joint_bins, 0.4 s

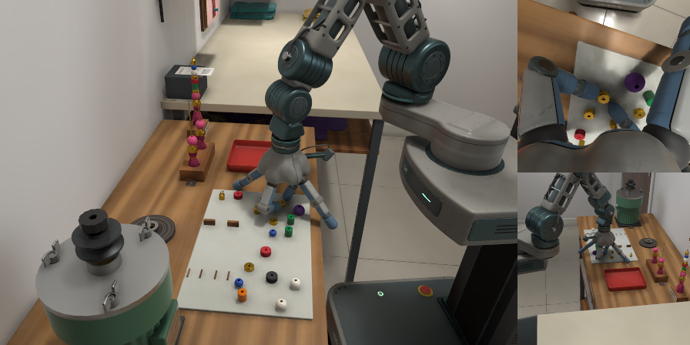R joints 57 -81 31 123 1 26 -28, 448 -12 -4, 0 -1 -100, 63 78 0, 25, tips 0 -22 128, 124 0 138, 0 22 128, -124 0 138. Torso joints 521. Base. Camera 571 719 555, -8 -84 -53, -100 9 1

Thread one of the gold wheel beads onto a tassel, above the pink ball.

128 128 128 128 128 128 128 21 128 133 128 128 128 128 128 124 128 128 128 128 128 128 128 128
